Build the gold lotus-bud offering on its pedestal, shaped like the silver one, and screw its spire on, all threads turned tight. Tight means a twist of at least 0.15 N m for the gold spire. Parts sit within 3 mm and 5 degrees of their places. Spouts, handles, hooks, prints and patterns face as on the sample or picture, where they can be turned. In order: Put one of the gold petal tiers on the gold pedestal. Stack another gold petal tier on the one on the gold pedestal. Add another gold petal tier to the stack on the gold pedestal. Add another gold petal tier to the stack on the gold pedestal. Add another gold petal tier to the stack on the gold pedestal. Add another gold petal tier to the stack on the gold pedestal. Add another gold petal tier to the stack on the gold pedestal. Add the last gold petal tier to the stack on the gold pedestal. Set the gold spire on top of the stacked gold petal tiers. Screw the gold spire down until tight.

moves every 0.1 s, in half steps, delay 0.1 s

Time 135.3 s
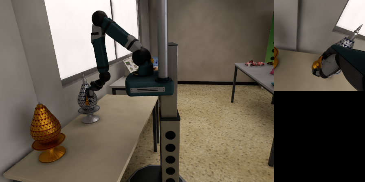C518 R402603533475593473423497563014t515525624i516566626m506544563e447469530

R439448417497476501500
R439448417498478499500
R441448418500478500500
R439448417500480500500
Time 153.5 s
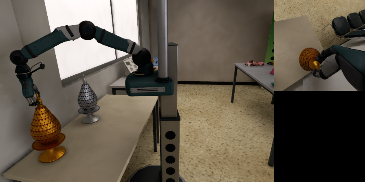C518 R358573472507580560492560421030t515524624i524568625m507570625e433490491

R484502506500616500500
R487502509500616500500
R490502511500616500500
R492500512501616498500
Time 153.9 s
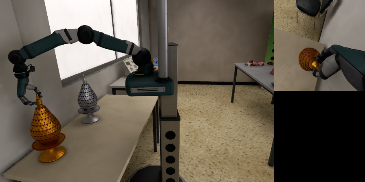C518 R357573473549580535435560454030t514523624i524568625m507570625e431492495

R495502515501616498500t503513498i499494499
R498502514501616498500
R501502516499616497500
R504502515499616497500
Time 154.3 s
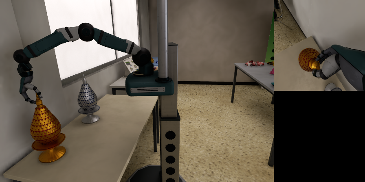C518 R356573474558581486421559517030t514524623i523567625m507570625e433487499

R508502512499616497500
R510502511500616496500t505513497
R514502509500616496500
R515502505499616497500
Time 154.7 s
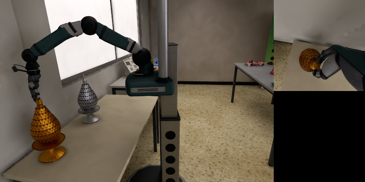C518 R357573475528580447460560570029t514524623i523567625m507571625e438479501

R516502503499616497500
R516502499499616497500
R514502493499616497500
R513502491499616497500
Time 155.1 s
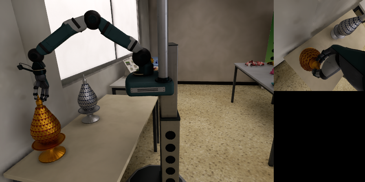C518 R358573475479579443526561575030t516524623i524568625m507571625e443473500

R511502490498604499500
R507502490500582500500
R503502495499554502500t501506499i500496499m499495499
R501502498499526502500t499500500i500499500m500501500
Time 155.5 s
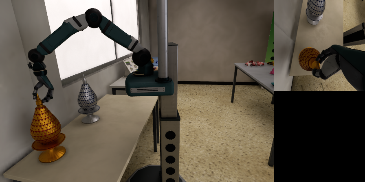C518 R359573474450580469569559542029t516525623i524568625m507570625e444473497

R501502498498508504500t500498500i500502500m500503500
Rt500496500i500505500m500505500
R500500500499500502500
hold
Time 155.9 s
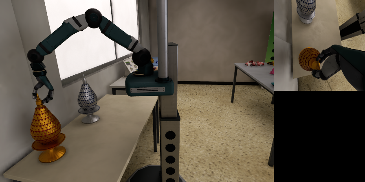C518 R359574474447580472571560537037t515521623i524571625m506574625e444473497

hold
R498500504499476502500t500500501i500504500m500501500
R495500506499450502500t500499501
R491500509500420500500t500498501
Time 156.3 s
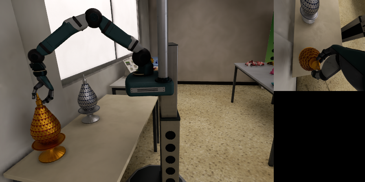C518 R359574474452579463563561548041t515519624i524576625m506576625e444473498

R489500510500398500500
R487500509500386500500
R485500504500384500500
R484500501500384500500
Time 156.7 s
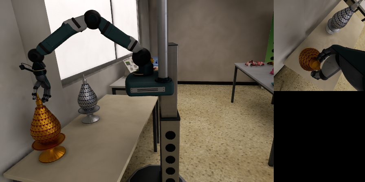C518 R358574475492580440510560579043t515518624i524577625m506576625e441475500

R486500498500384500500
R485500495499384502500
R486500491499384502500
R490500489500386500500
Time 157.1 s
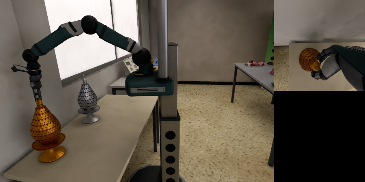C518 R357574475539580455447560560043t515518624i524577625m506576625e435483500

R492500488500386500500
R495500487500384500500
R498500486500384500500
R501500483500384500500
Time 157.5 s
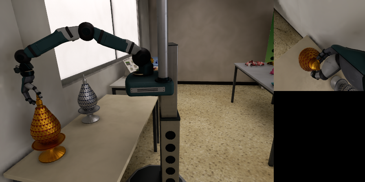C518 R356574473560580499420560501043t515518624i524577625m506576625e431491497

R503500484500384500500t500499500
R507500485501384498500
R510500489501384498500
R512500492500384500500
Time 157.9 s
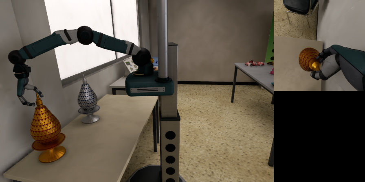C518 R357574472541579544446561441044t515517624i524577625m506576625e431494493

R514500493500384500500
R517500497500384500500
R516500499500384500500t500501500
R516498503500384500500
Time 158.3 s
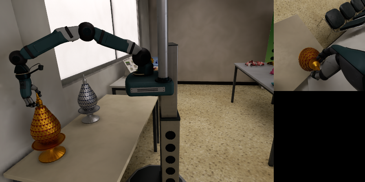C518 R358574472494580560509560421044t515517624i524577625m506576625e435487491

R515498507500386500500
R514500509500386500500
R512500512500384500500
R509500513500384500500
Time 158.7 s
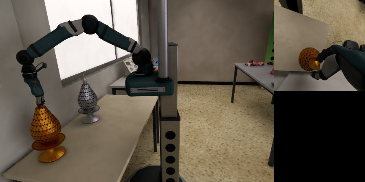C518 R359574472451580535564560453044t515517624i524577625m506576625e440479492

R507500514500388500500t500505500i500495500m500496500
R503500512500408500500
R500500509500432500500t500499500i500495500m500496500
R500500504500460500500i500495500m500496500
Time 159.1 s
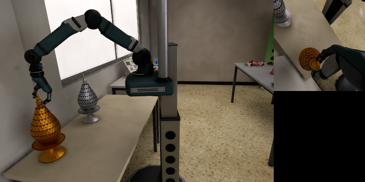C518 R359574473439580497579561504037t515519624i524572625m506572625e443474495

R499500502500484500500i500495500m500496500
Rt500501500i500499500m500499500
R500500500500500500500t500506499i499498499
Rt500508499i499497499m500499499
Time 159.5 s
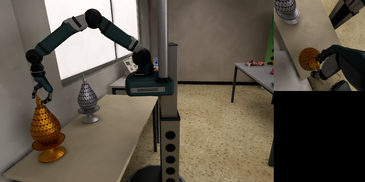C518 R360574473440580493579561510036t515519624i524570626m506570625e444474495

Rt500507499i499495499m500497499
R500500500500504500500t500506499m500496499
R499500497500524500500t500507499i500495499m500495499
R499500493500548500500t500507499i500494499m500495499
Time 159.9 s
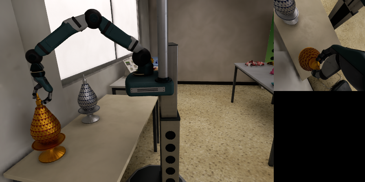C518 R360574474440580497580560504032t515522623i524569625m506570625e443474495

R497500488500578500500t501508499m500494498
R495500487500602500500t501509499i499494499m499493498
R492500485499614502500t501510499i499493499m499492498
R489500486501616503500t501511498i499493498
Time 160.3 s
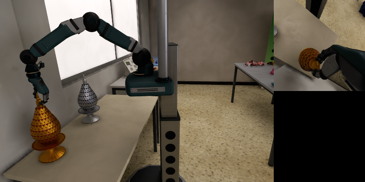C518 R359573472452580536566560454030t515523623i524568625m506570625e440479492

R487502490501616503500
R485502493501616503500t501512498i498492498m500491497
R485502495501616503500
R483502499501616503500
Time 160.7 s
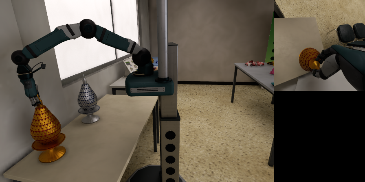C518 R358574472495580560509560421030t515523623i524567625m506569625e434488491

R484502501501616503500
R487500505500616500500
R488502508500616500500
R489502510500614500500
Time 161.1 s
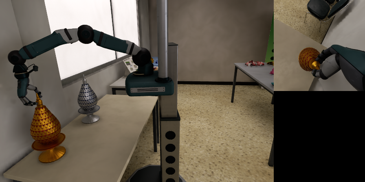C518 R357574472541580544446560441030t515523623i524567625m506569625e431493493

R491500514501616498500
R493502515501616498500
R498502514501616498500
R501500516499616497500
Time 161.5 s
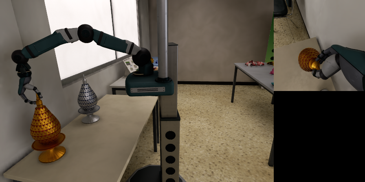C518 R356574473559581499419559501029t514523623i523566625m506569625e431490497

R504502515499616497500
R507502514499616497500
R510502511500616496500
R513502510500616496500
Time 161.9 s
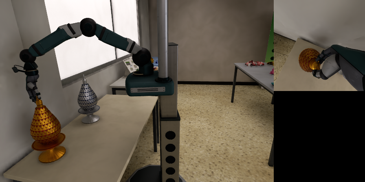C518 R357574475538580454446559560029t513523623i523566625m506570625e436482501

R515502507499616497500
R516502503499616497500t504512498i500495498
R518502499499616497500
R516502494499616497500
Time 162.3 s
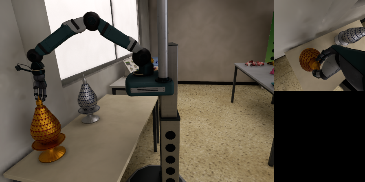C518 R358574475491580440509561579030t514523623i524567625m506570625e441475501

R515502492499616497500i499494499m500492498
R511502490499612497500
R509502491500592500500m500490497
R506502492499568502500t502509499i499495499m500493498
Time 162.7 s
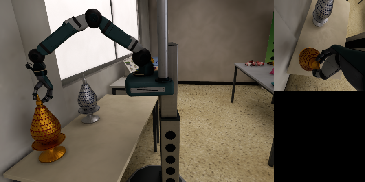C518 R359574474453580463563560549030t515524623i524567625m506570625e443473498

R503502495499538502500t501503500i500498500m500497500
R501502498499516502500t500499500i500501500m500501500
Rt500497500i500503500m500504500
Rt500496500i500504500m500505500
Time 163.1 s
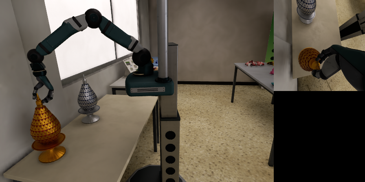C518 R359574474447580472571560537034t514521624i524569625m507571625e444473497

R500500500499500502500
hold
Ri500502500
R500500500500496500500i500504500m500501500
R499500502500476500500
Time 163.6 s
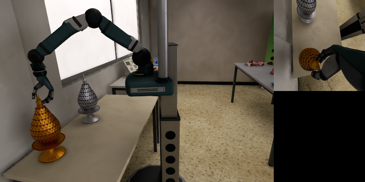C518 R359574474447580472570560538041t514518624i524573625m507575625e444473497

R496500505500452500500i499503500
R491500509499422502500t501499501
R488500512499398502500
R487500509500386500500
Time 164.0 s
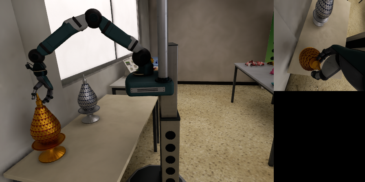C518 R358574475468580449542561568043t515517624i524576625m507576625e443473499

R485500504500384500500
R484500501500384500500
R486500498500384500500
R485500495500384500500
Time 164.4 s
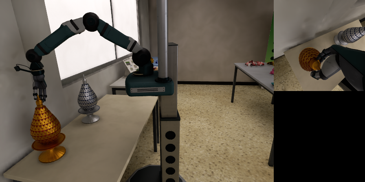C518 R357574475517580442477560577043t515517625i524576625m507576625e438479501

R486500491500384500500
R490500489500384500500
R492500488500384500500
R495500487500384500500
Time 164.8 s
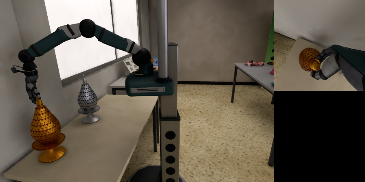C518 R356574474555580475428560534044t515517625i524576625m507576625e433487499

R498500486500384500500
R501500483500384500500
R505500485500384500500
R507500485500384500500
